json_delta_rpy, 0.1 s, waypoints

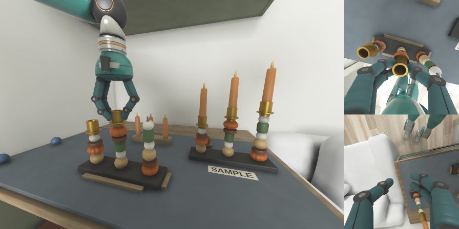R 391 -70 294, 1 -1 -100, -36 93 -1, 34, tips 0 -26 146, 12 25 147, -12 25 147. L 275 382 188, -2 1 -100, 67 -74 -2, 19, tips 0 18 145, 12 -20 146, -12 -17 146. Base. Head 46 11. Camera 170 67 246, 68 70 -19, 72 -70 0

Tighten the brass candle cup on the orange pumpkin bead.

{"right": {"position": {"x": -0.3, "y": -0.7, "z": 0.2}, "rotation": {"roll": 0.3, "pitch": 0.0, "yaw": 0.4}, "thumb": {"thumb_x": 0.0, "thumb_y": 0.6, "thumb_z": -0.4}, "index": {"index_x": 0.0, "index_y": -0.1, "index_z": 0.1}, "middle": {"middle_x": 0.0, "middle_y": 0.1, "middle_z": 0.0}}, "left": {"position": {"x": -0.4, "y": -0.3, "z": 1.1}, "rotation": {"roll": -0.7, "pitch": -0.3, "yaw": -27.0}, "grip": 0.04, "thumb": {"thumb_x": 0.0, "thumb_y": -30.1, "thumb_z": -16.6}, "index": {"index_x": 0.0, "index_y": 26.6, "index_z": -11.0}, "middle": {"middle_x": 0.0, "middle_y": 22.8, "middle_z": -10.2}}, "base": {"forward": -0.2, "left": 0.2, "turn_left": 0.0}, "head": {"pan": -0.2, "tilt": 0.0}}
